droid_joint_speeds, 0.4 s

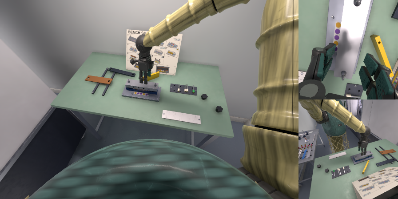R joints 123 16 42 104 -60 -51 -6, 708 -11 137, 0 0 -100, 94 -35 0, 63. Torso joints 716. Base. Head -3 54. Camera 123 -4 695, 59 -3 -81, -5 -100 0

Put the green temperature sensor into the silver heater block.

[0.22, 0.23, -0.34, 0.23, 0.02, 0.15, 0.74, 0.53, 0.000, 0.000, 0.000, 0.000, 0.00, 0.00]
